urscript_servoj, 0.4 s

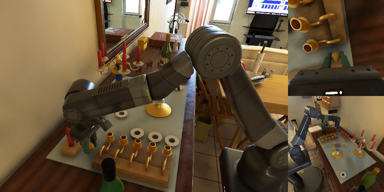R joints -18 51 57 0 71 -153, 684 130 47, 0 1 -100, 16 99 1, 29. Torso joints 513. Base. Camera 408 521 563, 18 -82 -54, -97 -25 4
servoj([-0.3062, 0.8936, 0.9942, 0.0043, 1.2464, -2.6712])
rq_move(189)
set_torso([0.513])
set_base([0.000, 0.000, 0.0000])

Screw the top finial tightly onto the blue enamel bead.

servoj([-0.2435, 0.7446, 1.0249, 0.0030, 1.3643, -2.6460])
rq_move(197)
set_base([0.000, 0.000, -0.0001])
